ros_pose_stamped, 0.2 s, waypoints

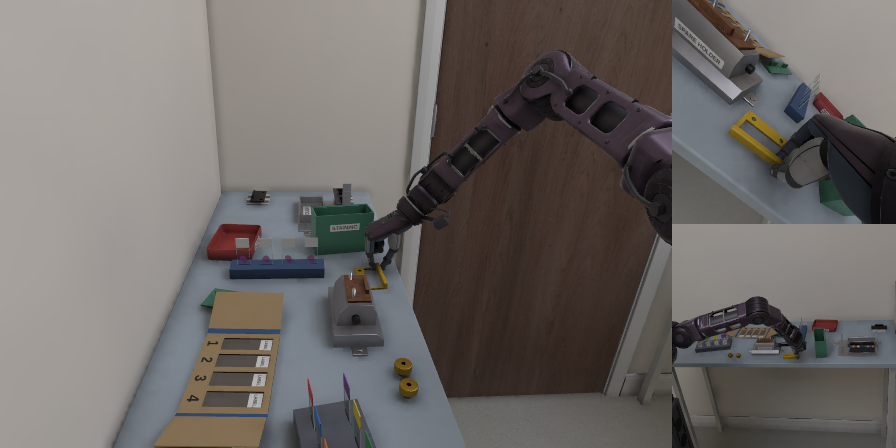R 356 -545 13, 8 0 -100, 100 1 8, 1, tips 12 29 104, 14 47 106, 6 38 53, -9 35 47, -18 35 43. Base. Camera 510 280 476, -7 -91 -41, -100 7 3
pose: {position: {x: 0.3561, y: -0.5447, z: 0.0133}, orientation: {x: 0.703, y: 0.710, z: 0.027, w: 0.026}}
gripper: {position: 0.0009}
thumb: {thumb_x: 0.0125, thumb_y: 0.0293, thumb_z: 0.1042}
index: {index_x: 0.0138, index_y: 0.0475, index_z: 0.1059}
middle: {middle_x: 0.0056, middle_y: 0.0381, middle_z: 0.0526}
ring: {ring_x: -0.0087, ring_y: 0.0355, ring_z: 0.0472}
little: {little_x: -0.0182, little_y: 0.0352, little_z: 0.0428}
base: {forward: 0.0000, left: 0.0000, turn_left: 0.000}

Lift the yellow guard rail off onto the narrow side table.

pose: {position: {x: 0.3562, y: -0.5447, z: 0.0132}, orientation: {x: 0.703, y: 0.710, z: 0.027, w: 0.026}}
gripper: {position: 0.0081}
thumb: {thumb_x: 0.0125, thumb_y: 0.0228, thumb_z: 0.1042}
index: {index_x: 0.0128, index_y: 0.0545, index_z: 0.1053}
middle: {middle_x: 0.0056, middle_y: 0.0371, middle_z: 0.0540}
ring: {ring_x: -0.0088, ring_y: 0.0356, ring_z: 0.0486}
little: {little_x: -0.0181, little_y: 0.0342, little_z: 0.0437}
